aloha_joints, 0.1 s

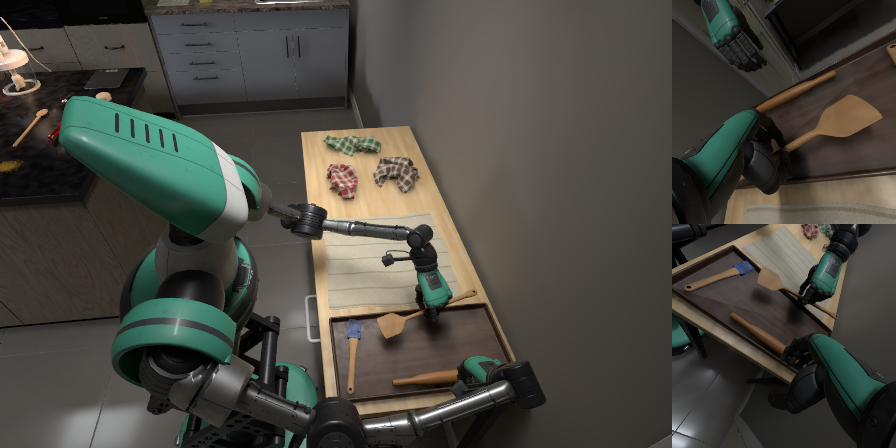R joints 67 21 -37 52 71 -98 -77, 585 -191 980, 1 -17 -99, -8 98 -17, 52, tips 15 14 124, 21 81 126, 4 80 125, -12 81 122, -28 83 109. L joints 44 18 -33 81 59 -78 -38, 541 53 925, 0 -1 -100, -36 93 -1, 1, tips 17 -34 106, 19 -56 108, 7 -45 63, -10 -43 56, -22 -42 51. Torso joints 318. Base. Camera 280 -543 1863, 2 71 -70, 100 -3 0
[0.767, 0.320, -0.576, 1.418, 1.033, -1.369, -0.669, 0.01, 0.017, -0.034, 0.106, 0.019, -0.056, 0.108, 0.007, -0.045, 0.063, -0.010, -0.043, 0.056, -0.022, -0.042, 0.051, 1.168, 0.373, -0.654, 0.900, 1.237, -1.713, -1.338, 0.54, 0.015, 0.014, 0.124, 0.021, 0.081, 0.126, 0.004, 0.080, 0.125, -0.012, 0.081, 0.122, -0.028, 0.083, 0.109, 0.318, 0.000, 0.000, 0.000]

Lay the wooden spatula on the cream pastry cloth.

[0.736, 0.369, -0.545, 1.518, 1.010, -1.386, -0.567, 0.00, 0.018, -0.039, 0.104, 0.020, -0.050, 0.106, 0.007, -0.045, 0.063, -0.010, -0.043, 0.055, -0.022, -0.042, 0.051, 1.168, 0.374, -0.654, 0.901, 1.237, -1.713, -1.337, 0.54, 0.015, 0.014, 0.124, 0.021, 0.081, 0.126, 0.004, 0.080, 0.125, -0.012, 0.082, 0.122, -0.028, 0.083, 0.109, 0.318, 0.000, 0.000, 0.000]
